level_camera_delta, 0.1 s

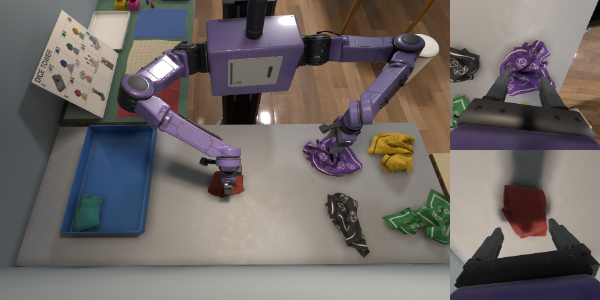R 4 898 287, 0 100 -4, 2 4 100, 94. L 407 825 408, 0 100 0, 5 0 100, 61. Base. Camera 1757, -1 91 42, 100 1 0

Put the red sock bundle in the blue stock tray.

R495523505496500500500
